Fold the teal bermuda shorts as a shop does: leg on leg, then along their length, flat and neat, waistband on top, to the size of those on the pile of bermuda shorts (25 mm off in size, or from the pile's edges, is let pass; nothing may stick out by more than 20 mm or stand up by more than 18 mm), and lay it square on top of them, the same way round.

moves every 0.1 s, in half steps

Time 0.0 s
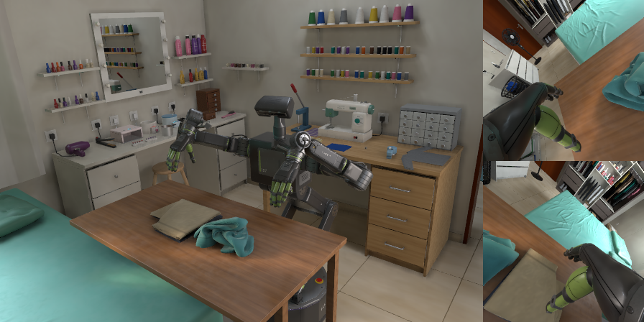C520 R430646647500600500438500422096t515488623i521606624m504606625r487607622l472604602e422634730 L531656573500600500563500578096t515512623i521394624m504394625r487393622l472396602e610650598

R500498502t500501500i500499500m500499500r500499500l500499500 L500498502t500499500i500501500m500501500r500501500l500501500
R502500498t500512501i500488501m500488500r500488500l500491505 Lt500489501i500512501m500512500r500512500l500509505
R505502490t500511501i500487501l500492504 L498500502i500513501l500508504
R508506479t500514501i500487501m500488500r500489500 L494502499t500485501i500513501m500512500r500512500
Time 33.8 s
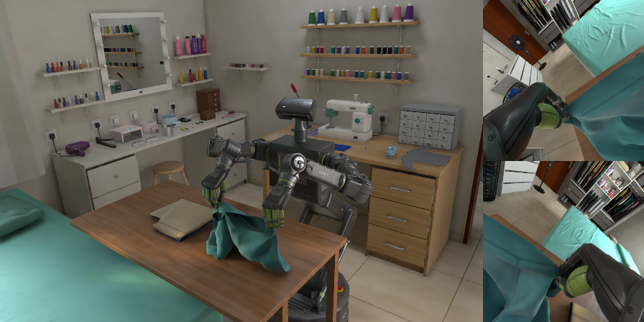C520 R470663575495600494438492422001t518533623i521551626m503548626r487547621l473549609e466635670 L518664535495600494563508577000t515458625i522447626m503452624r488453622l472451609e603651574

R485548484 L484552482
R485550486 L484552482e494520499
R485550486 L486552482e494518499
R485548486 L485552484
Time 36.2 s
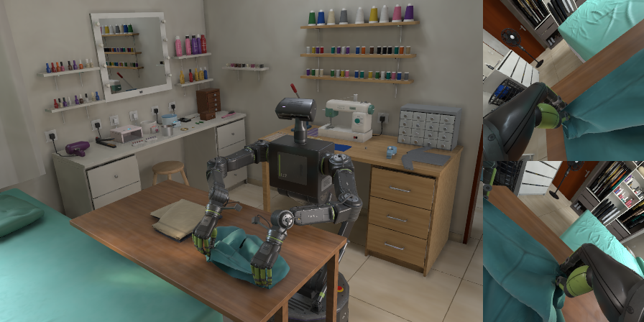C520 R460705563496600492452491413001t518534623i522552626m503547626r487547621l473549609e465658665 L506709522495600493563509577000t515458625i522447626m503452624r488453622l472451609e594669575

Rt498507497i500505499m500518501r498522502l496519503
Rt497480502i499528500m500531500r499531501l499532501
Rt497471502i499528500m500534500r500527500l501526500
Rt498467501i498528498m502522498r502514499l502517498
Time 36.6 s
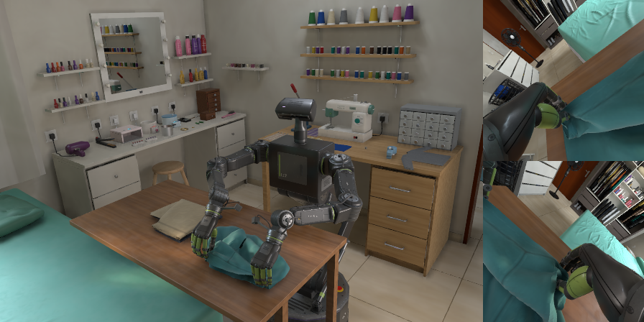C520 R460705563496600492452491413038t516522625i521574627m503576627r486575623l470577611e465658665 L506709522495600493563509577000t515458625i522447626m503452624r488453622l472451609e594669575

Rt499477498i499512498m501509498r501510498l502510498
Rt499485497i500504499
Rr500504499l501503499
Rt500497499
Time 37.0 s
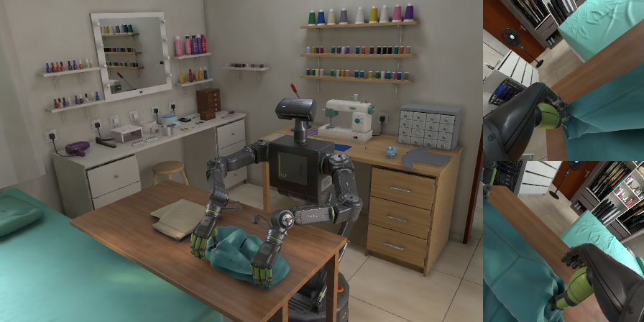C520 R460705563496600492452491413070t514500623i521585625m504585625r487585621l472587610e465658665 L506709522495600493563509577000t515458625i522447626m503452624r488453622l472451609e594669575

Rt500501500i500499500
Rt500503500
Rt500504501
Rt500504501
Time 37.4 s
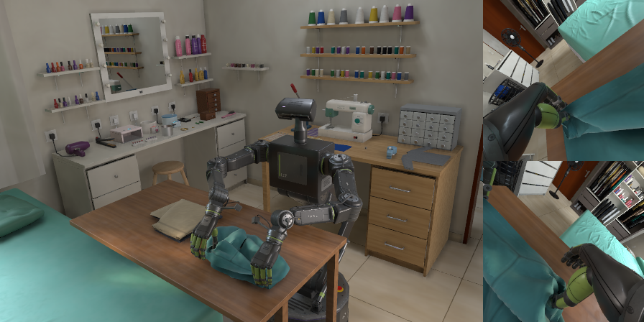C520 R460705563496600492452491413066t514503623i521585625m504585625r487585621l472587609e465658665 L506709522495600493563509577000t515458625i522447626m503452624r488453622l472451609e594669575

Rt500505501
Rt501504501
Rt501503500
Rt501503500
Rt500502500
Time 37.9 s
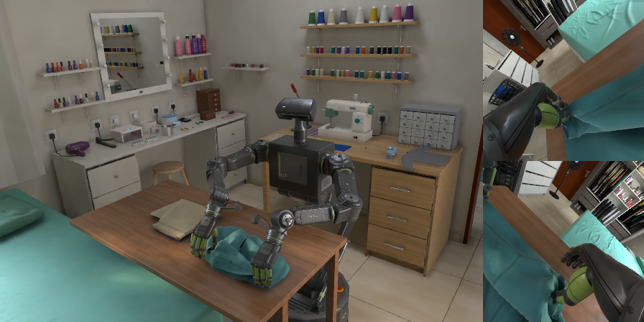C520 R460705563496600492452491413060t515510624i521585625m504585625r487585621l472587609e465658665 L506709522495600493563509577000t515458625i522447626m503452624r488453622l472451609e594669575

Rt500501501
R500496504
R498490504
R496482504
R493472507t500499500
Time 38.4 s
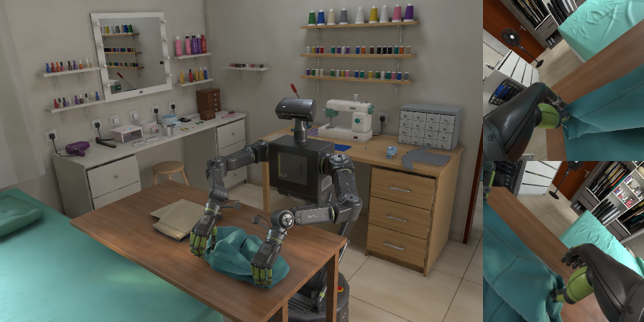C520 R459703563496600492452491413059t515510625i521585625m504585625r487585621l472587609e465658665 L506709522495600493563509577000t515458625i522447626m503452624r488453622l472451609e594669575

R489462509
R484454515
R478452520
R474456523502500498500
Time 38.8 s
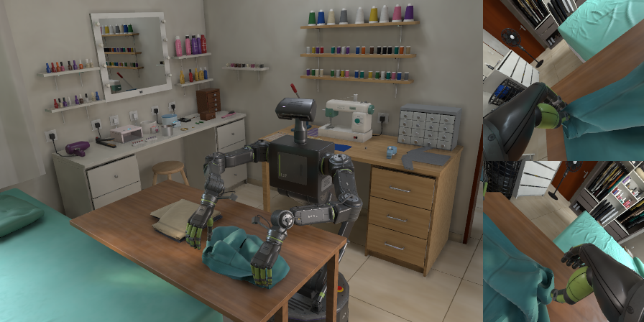C520 R455694566496600492452491413060t515509625i521585625m504585625r487585621l472587609e463654668 L506709522495600493563509577000t515458625i522447626m503452624r488453622l472451609e594669575

R473460527504500496500
R469466531506500497500
R466468537506500497500
R462472542
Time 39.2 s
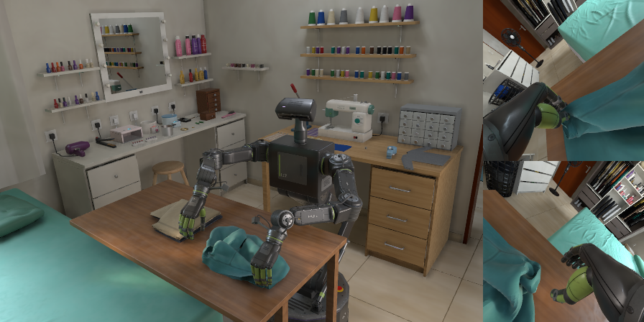C520 R448687572498600496452496413060t515509625i521585625m504585625r487585621l472587609e460650671 L506709522495600493563509577000t515458625i522447626m503452624r488453622l472451609e594669575

R461476544504500498500
R466482543504500496500
R470488537504500496500
R479494528
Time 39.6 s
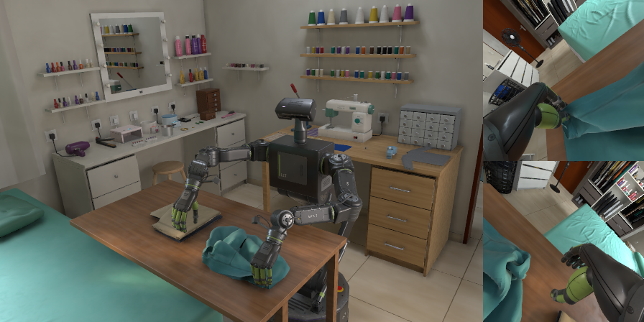C520 R441684580500600499452499412060t515509625i521584625m504585625r487585621l472587609e455648678 L506709522495600493563509577000t515458625i522447626m503452624r488453622l472451609e594669575

R486496519502500500500
hold
hold
R502498502
hold
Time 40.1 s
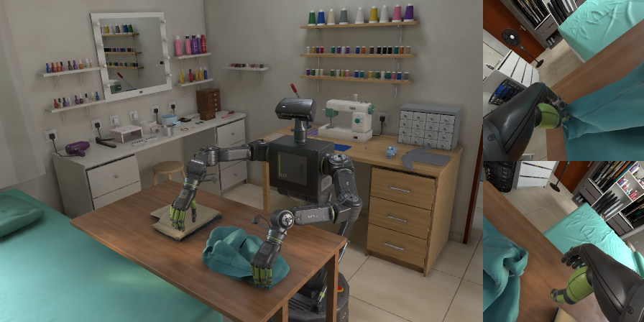C520 R440684582500600500452500413060t515509625i521585625m504585625r487585621l472587609e454648679 L506709522495600493563509577000t515458625i522447626m503452624r488453622l472451609e594669575

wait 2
L504492500
L508486497
L513476491
L517468488
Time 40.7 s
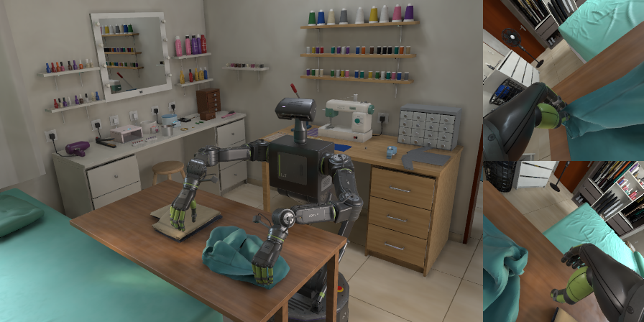C520 R440684582500600500452500413060t515509625i521585625m504585625r487585621l472587609e454648679 L507707521495600493563508577000t515458625i522447626m503452624r488454622l472451609e595669575

L524458484500500502500
L528452481
L532448479
L530448479
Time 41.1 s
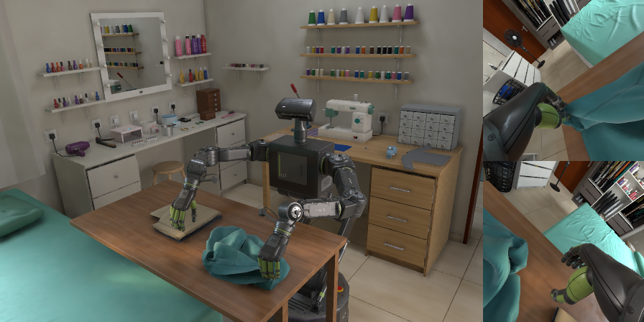C520 R440684582500600500452500413060t515509625i521584625m504585625r487585621l472587609e454648679 L513698517494600493563509578000t515458625i522447626m503452624r488454622l472451609e598665574

L530448477
L530450479
L530448479
L528450479
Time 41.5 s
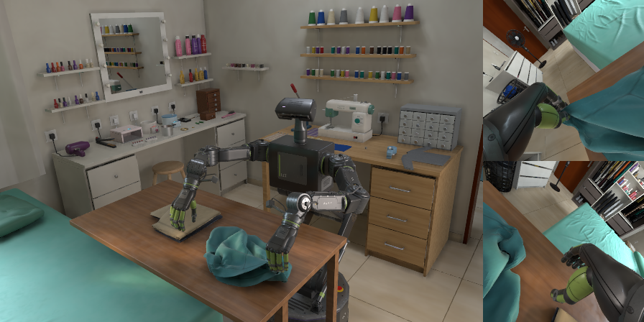C520 R440684582500600500452500413060t515509625i521584625m504585625r487585621l472587609e454648679 L519689512494600493562509578000t515458625i522447626m503452624r488454622l472451609e600660574

L526456482
L519464488
L515474491
L509482495
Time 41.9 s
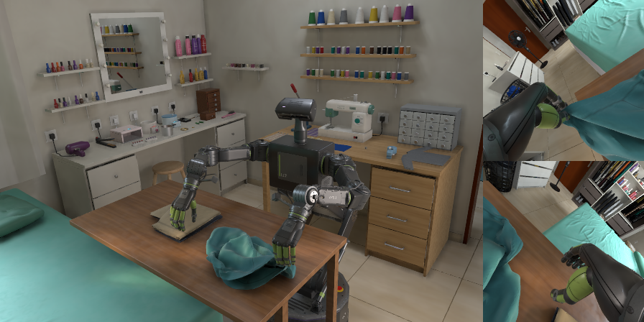C520 R440684582500600500452500413060t515509625i521585625m504585625r487585621l472587609e454648679 L524680508494600493562509578000t515458625i522447626m503452624r488454622l472451609e600657574

L504488498
hold
hold
hold
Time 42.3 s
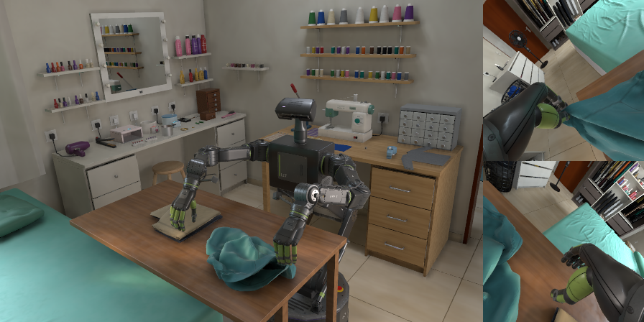C520 R440684582500600500452500413060t515509625i521585625m504585625r487585621l472587609e454648679 L524679507495600493562509578000t515458625i522447626m503452624r488454622l472451609e600656574

hold
hold
R500496504 L499492506
R499496506 L499482510
R499494510 L498470516498500502500
